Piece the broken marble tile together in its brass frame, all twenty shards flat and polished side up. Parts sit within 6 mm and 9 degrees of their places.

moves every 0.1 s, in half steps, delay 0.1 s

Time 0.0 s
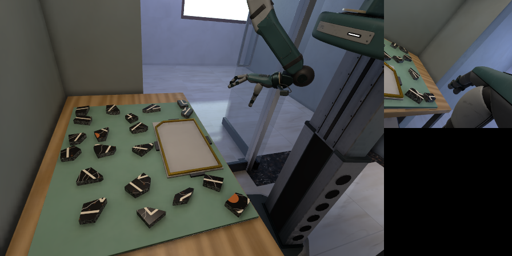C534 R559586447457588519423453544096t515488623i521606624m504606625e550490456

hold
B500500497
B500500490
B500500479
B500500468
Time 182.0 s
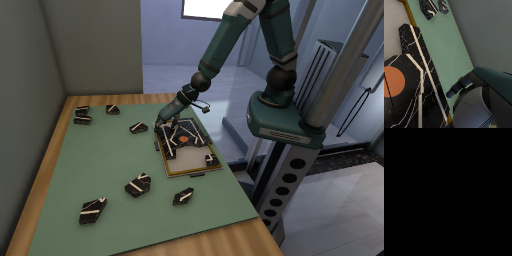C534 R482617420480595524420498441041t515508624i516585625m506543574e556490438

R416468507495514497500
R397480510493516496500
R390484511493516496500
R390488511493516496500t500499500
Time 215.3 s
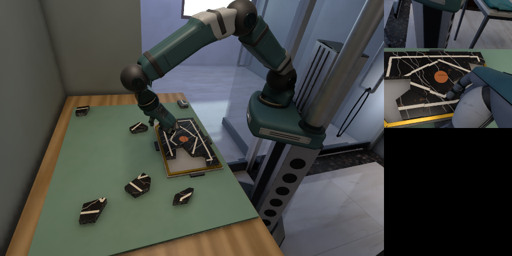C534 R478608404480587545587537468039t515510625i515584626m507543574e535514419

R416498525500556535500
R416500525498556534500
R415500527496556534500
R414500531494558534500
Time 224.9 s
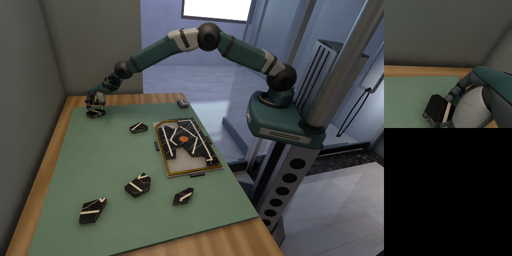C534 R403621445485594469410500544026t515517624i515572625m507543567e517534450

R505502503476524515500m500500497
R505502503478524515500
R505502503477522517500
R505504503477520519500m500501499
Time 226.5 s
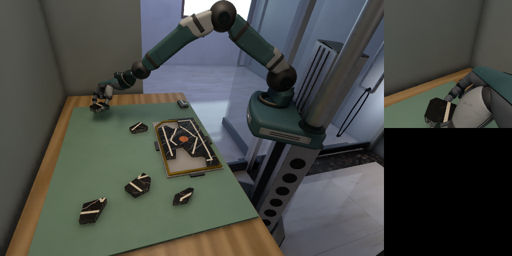C534 R413608437467583456418498557026t515517624i515572625m507544563e527515448

R549488448538450470500
R549488448534448469500
R549490448532448469500t500510498m500501499
R551492449530446470500
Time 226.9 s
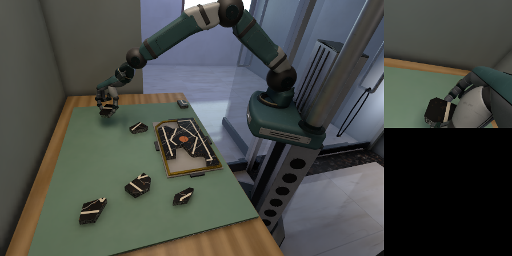C534 R425606427501597476403507524026t515517624i515572625m507544563e530511443

R551496449527444472500
R552496453525442471500
R552498453523442473500
R552498453521442472500
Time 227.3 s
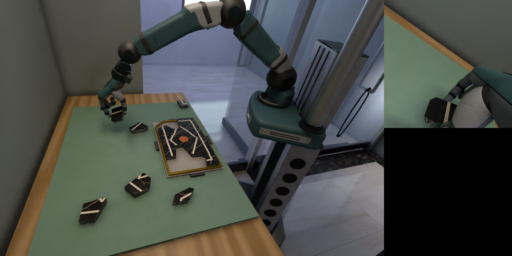C534 R437605418526597503404526486026t515517624i515572625m507545562e531512438

R554500455519440472500
R556502456517440471500
R555502458515440473500
R557502458513440472500
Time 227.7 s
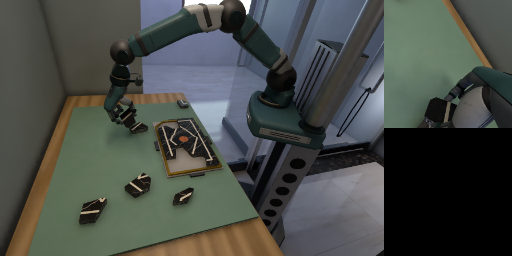C534 R449605410537588531426548453026t515517624i515572625m507545562e530515431

R557502460511440472500
R558502462509438469500
R558502464507438469500
R559502467505440470500
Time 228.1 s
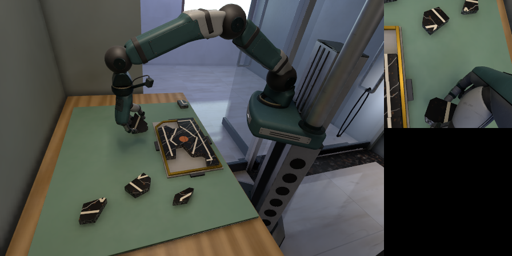C534 R462605402535576554465564432026t515517624i515572625m507545562e529518424

R561504469504440468500
R561502469502440467500
R558504471500442467500
R560504473500442465500
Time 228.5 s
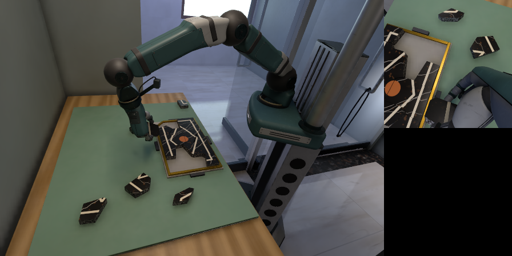C534 R474605395523568570513569429026t514517624i515572625m507545562e531521417

R559502475498444465500
R559502475497444462500
R559504477495446460500
R559504477495446460500
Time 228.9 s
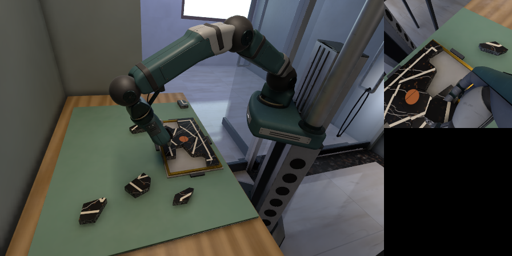C534 R488606389507565575564555446026t514517624i515572625m507545562e534525407

R560504479494448457500
R560504481492448457500
R558506481492450455500
R556506480493452453500
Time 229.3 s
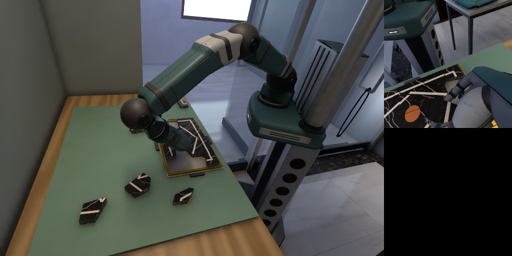C534 R499607384499568573591532472026t514517624i515572625m507545562e536527402

R556508482493454451500
R553512484493458451500
R546516486494466457500
R533520489495476468500
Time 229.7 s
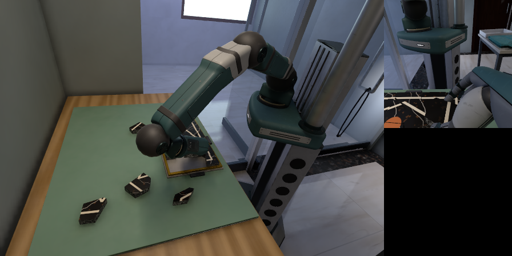C534 R512609380500573569600496504026t514517624i515572625m507545562e540531394

R517514496496488483500
hold
R500498502
hold
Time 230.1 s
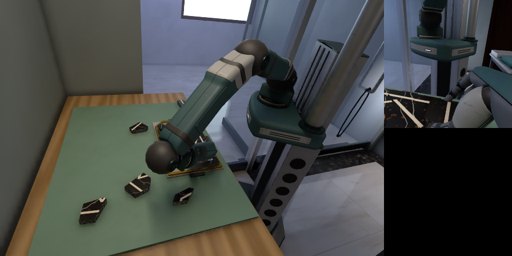C534 R517612378503574567597481516026t514517624i515572625m507545562e541534391

hold
hold
R502502500504502501500
R502504500507504504500
R502506499507504506500
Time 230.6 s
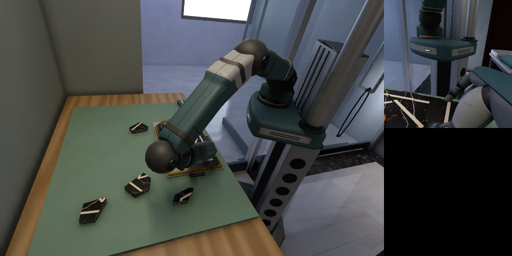C534 R517612379503574568597482515026t514517624i515572625m507545562e541535391

R502506499507504506500
R500508500
R500512502
R500514502
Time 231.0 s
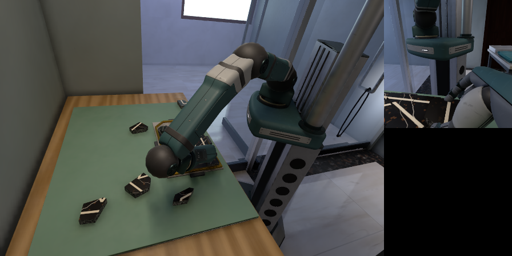C534 R517614378503571571598484512026t514517624i515572625m507545562e541537390

R500514502
R500514500
R500512500
R502508500
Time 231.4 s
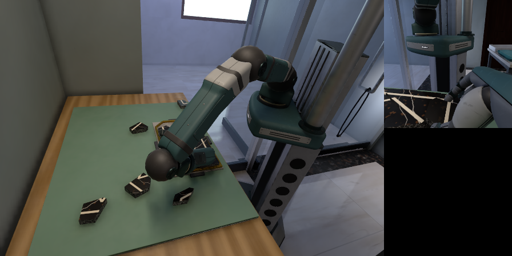C534 R517617379503571571598484512026t514517624i515572625m507545562e540539390

R502504500
R502502499
R500502498t502508499i501493499
Rt500503500i500498500
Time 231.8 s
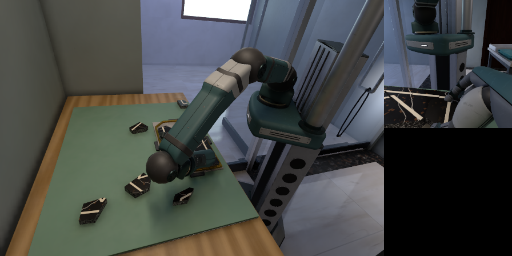C534 R517618378502571571598484512026t514517624i515572625m507545562e540540390

Rt500499500i500501500
Rt500497500i500503500
Rt500496500i500504500
Rt500497500i500505500m500499502
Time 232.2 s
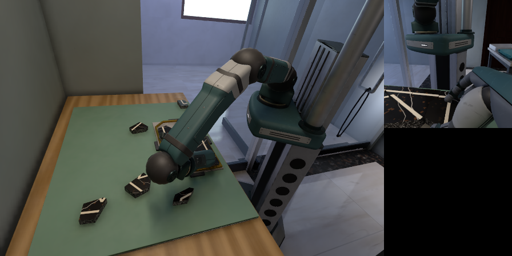C534 R517618378502571571598484512028t514516624i515573625m507545562e540540390

Rt500499500i500504500m500499505
Rt501500500i500503500m500499506
Rm500500506
Rm500500506
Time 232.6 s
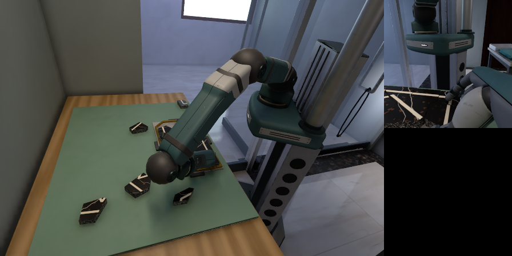C534 R517618378502571571598484512033t514514624i515579625m507544567e540540390

Rm500500505
Rm499499504
hold
R502500500502500500500
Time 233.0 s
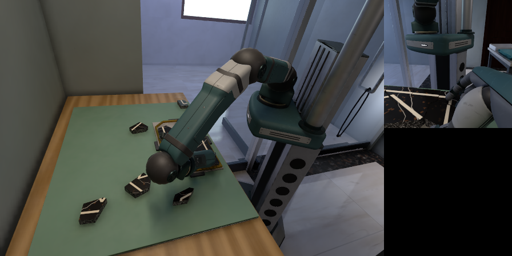C534 R517618378502571571598484512033t515514624i515579625m506543574e540540390

R504500499
R507500498504500499500
R509500498504500499500
R509502498504500501500
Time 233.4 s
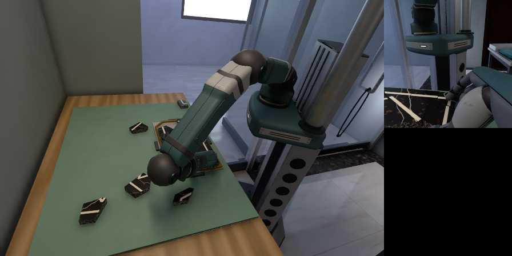C534 R518618378503569573598484512033t515513624i515579625m506543574e541541389

R506498499
R500492500t500501500
R497476497496502507500
R491466494496506518500t499496500i500505500
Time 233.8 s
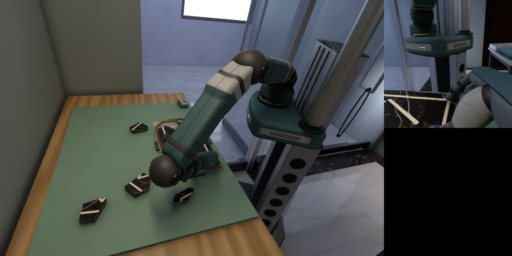C534 R519617378502568573598485512033t515513624i515579625m506543574e541540389

R477466482503516532500
R462476470508528545500t500496500
R453484466508534551500
R455488467505538555500
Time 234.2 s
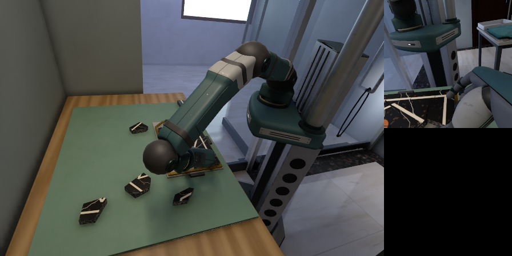C534 R511610372494565576598517494039t515510624i515584625m506543574e541536390

R455492467504540554500
R455494467500542551500
R453496466499544549500
R453494466497548547500
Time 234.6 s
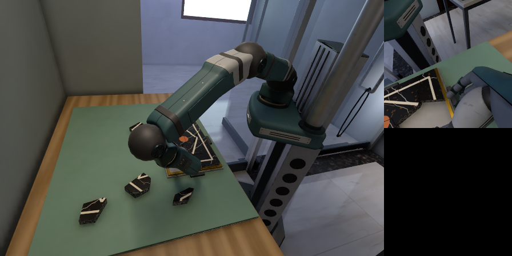C534 R502609366494561579582548469039t515510624i515584625m506543574e540536391

R452496468496550544500
R452496470494552544500
R452496470492552541500
R452496470491554539500
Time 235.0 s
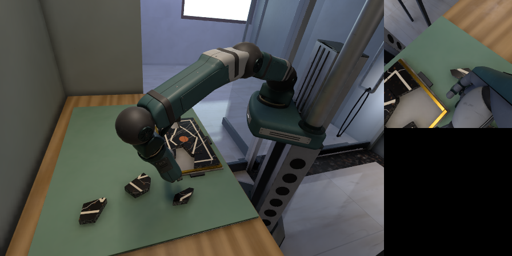C534 R491608358505564577539570440039t515510624i515584625m506543574e538537394

R452498470489554537500
R449498471486556534500
R451496474484556533500
R451496474480558530500
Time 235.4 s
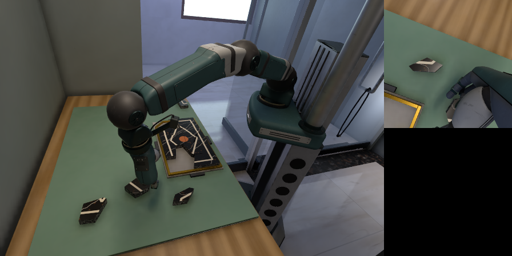C534 R482608352516571568499569428039t515510624i515584625m506543574e536536395

R453498474479558528500
R452500476477558527500
R452502476474556525500
R454500477472556524500
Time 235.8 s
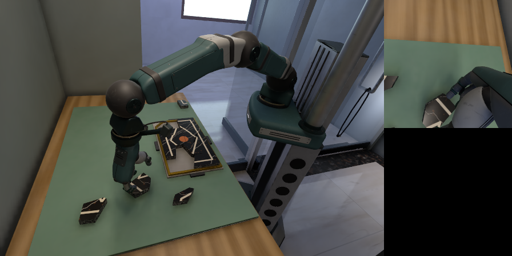C534 R472608346526585546454553429039t515510624i515584625m506543574e536531399

R454502479468556521500
R454504479467556519500
R456506479465554516500
R458508480461552515500
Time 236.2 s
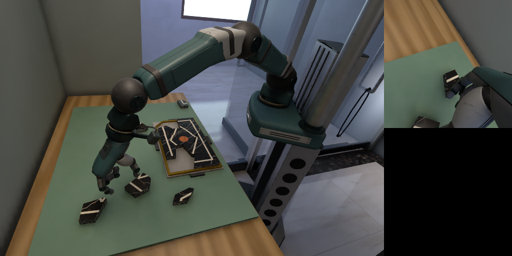C534 R462609339525596514421529446039t515510624i515584625m506543574e537526402

R458512480457552515500
R456514479456550512500
R458518480455548510500
R461524482455544510500
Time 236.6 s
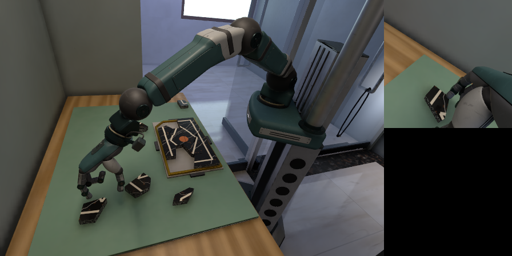C534 R451612332513595471403507479039t515510624i515584625m506543574e536524404

R468532486461534507500
R478536491472522504500
R489526495485512503500
hold
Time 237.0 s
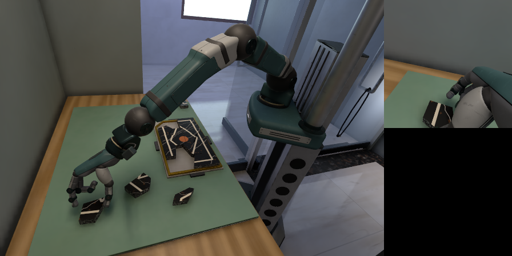C534 R445617329503587451400501496039t515509624i515584625m506543574e534528404

hold
R500500502500500500500
hold
R500506500
R500514502t500506500i500495500
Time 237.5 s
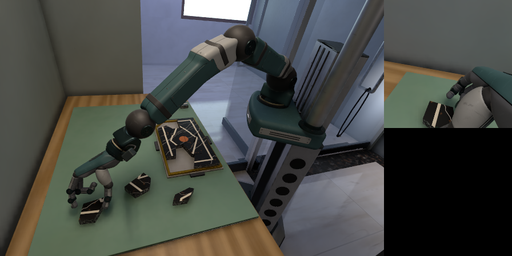C534 R445617329502586450400500497039t515509624i515584625m506543574e534528404

R500518502
R500516502t500506500i501495500
R500508500t500504500i500495500
Rt500503500i500495500
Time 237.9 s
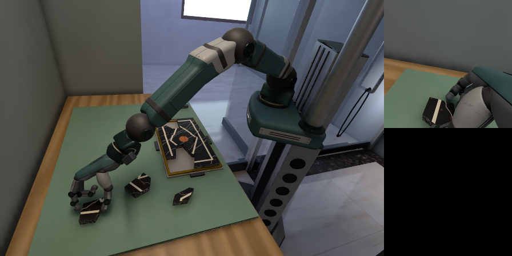C534 R445621329502586450400500497032t515515624i515579625m506543574e533530403

Rt500503500i500495500
Rt500504500i500495500
Rt500499500i500499500
Rt500503500i500496500
Rt501508499i501492499m501500497
Rt501511498i501490498
Rm500500497
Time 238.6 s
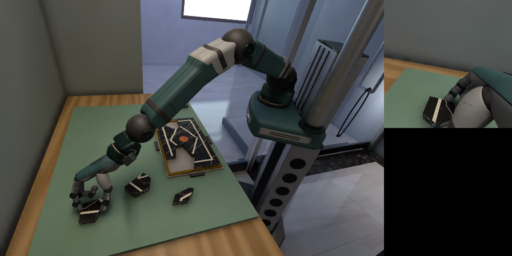C534 R445621329502586450400500497026t515517624i515574626m506543573e533531403

R500500500508494502500t501511498i501489498m500500497
R499498498514488501500m500500497
R499498496520482503500t500511499m500500497
R499496496522478503500m500500497
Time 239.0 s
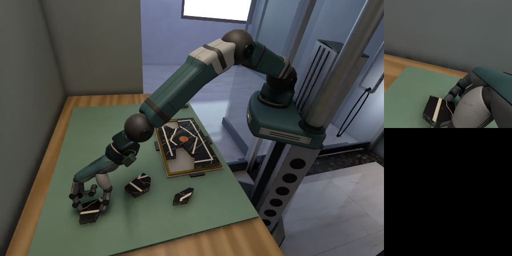C534 R445621329504590456400500490025t515518624i515574625m506543569e533532403

R499496496522478503500
R499498496522476503500m500500497
R501498496521476505500
R501498496519474507500
